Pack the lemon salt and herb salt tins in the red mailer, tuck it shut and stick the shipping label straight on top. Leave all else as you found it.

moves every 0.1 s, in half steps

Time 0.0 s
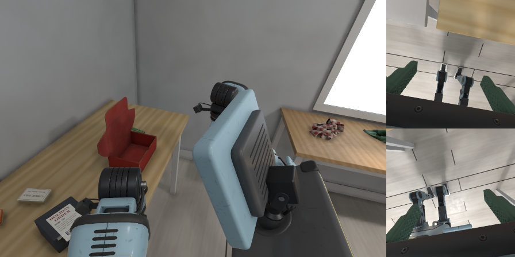C533 R532616398499600500524500597110e571598454 L473633316500600500525500597110e488596242

hold
R500496500 L500496500
R502488499e500490500 L500488500e491510505
R502476499e504478498 L502476499e488510506
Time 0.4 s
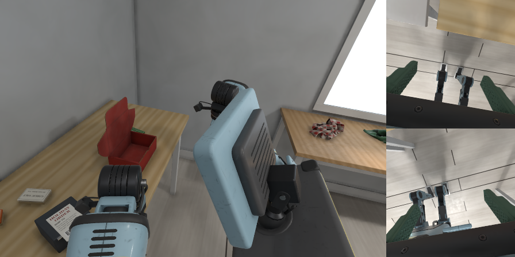C533 R533614398499600500524500597110e571597454 L473630316500600500525500597110e487597243

R502466499e505468497 L502466499e490500507
R502458499e504462496 L502456499e494490510
R500454500501500502500e503458496 L500452500501500502500e496482511
R500452500e504456496 L500454500e498476510
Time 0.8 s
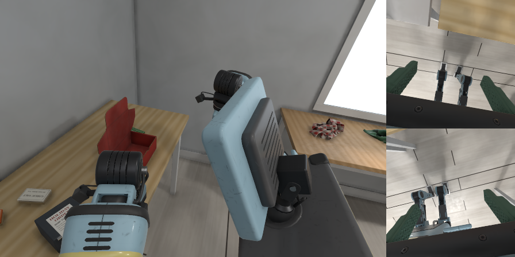C533 R533604398498600501524500597110e572589453 L473621316500600501525499597110e486595245

R500456500e504458496 L500458500e500474509
R500460500e505460497 L500460500e500474509
R498464501e505460497 L500462500e501472506
R500460500e505460497 L500460500e501470506
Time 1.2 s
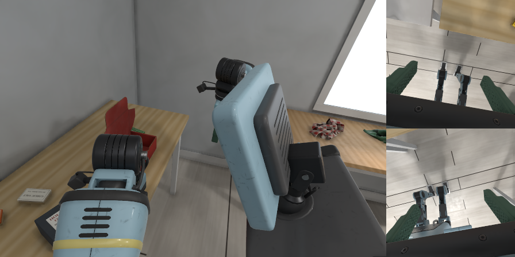C533 R533595398498600501524500597110e573580452 L473612316500600501525499597110e486589246

R500458500e505460497 L500458500e502470508
R500460500e505460497 L500460500e502470508
R500460500e505460497 L500460500e503468505
R500462500e505460497 L500462500e503468505
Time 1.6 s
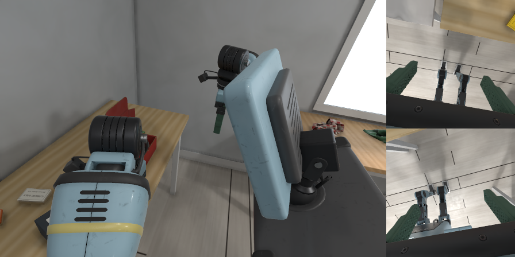C533 R533586398499600501524500597110e574571451 L473603316500600501525499597110e486583247

R500460500e505460497 L500460500e503468505
R500460500e504460498 L500460500e503468505
R500456500e504458498 L500456500e504462504
R500454500e505454497 L500454500e506456504
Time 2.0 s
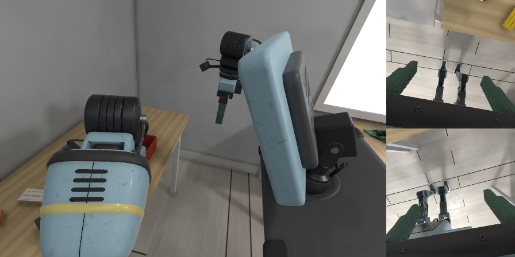C533 R533577398498600501524500597110e575562450 L473594316500600501525499597110e487575248

R500456500e505456497 L500456500e506456504
R500458500e505458497 L500458500e508458503
R498462501e504460498 L498462501e508460503
R498470501e504462500 L498470501e507464501
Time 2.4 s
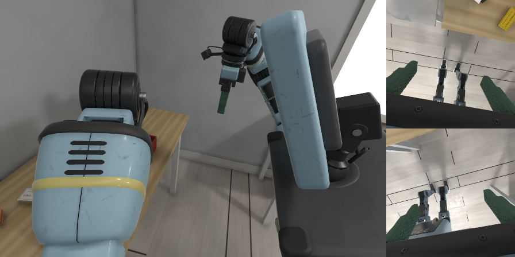C533 R533568398499600501524500597110e575553450 L473585316500600501525499597110e489566249

R498482501e505472502 L498484501e506472499
R498494501499500498500e503488501 L498498501499500498500
R498500501
hold
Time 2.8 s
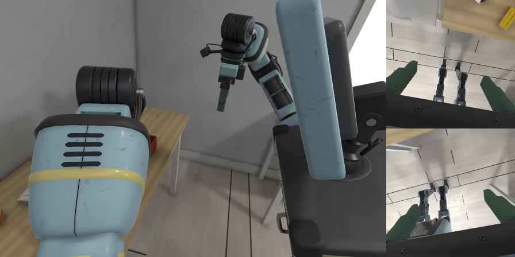C533 R532567398500600500524500597110e576549450 L473584316501600500525500597110e489563249

hold
hold
hold
B501499500
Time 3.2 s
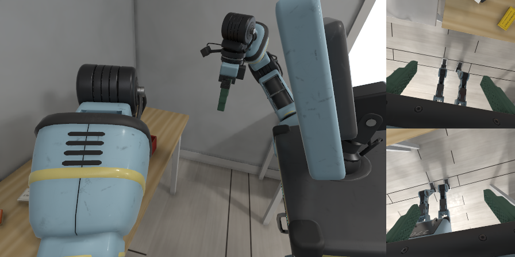C533 R532567398499600500524500597110e576549450 L473584316500600500525500597110e489563249

B502496500
L500500500 B504492501
B506488501
B507485501
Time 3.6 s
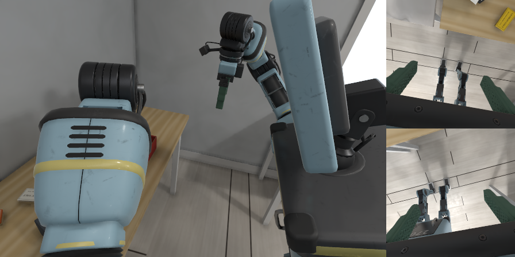C533 R531567402499600500524500597110e575549453 L472584320500600500525499597110e489563252

B509482501
B511479501
B512477502
B513474502
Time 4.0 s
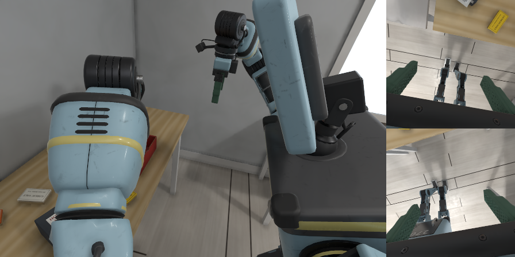C533 R528567412499600500524500597110e572549463 L470584329500600500524500597110e487563261

B515471502
B516468502
B517467503
B518465503
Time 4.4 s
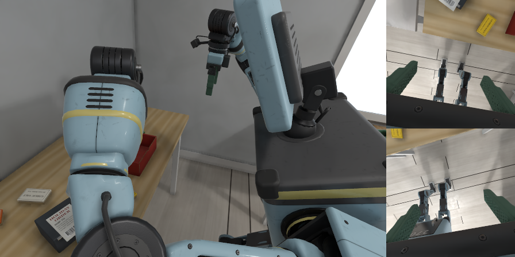C533 R524567427499600500523500597110e568549477 L466584344500600500523500597110e484563275

B518464502
B519462502
B519461503
B520461503
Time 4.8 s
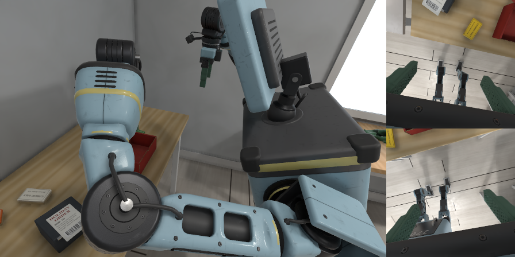C533 R520567444499600500522500598110e563549495 L462584361500600500523500597110e480563292

B520461503
B520461503
B520461503
B519462502
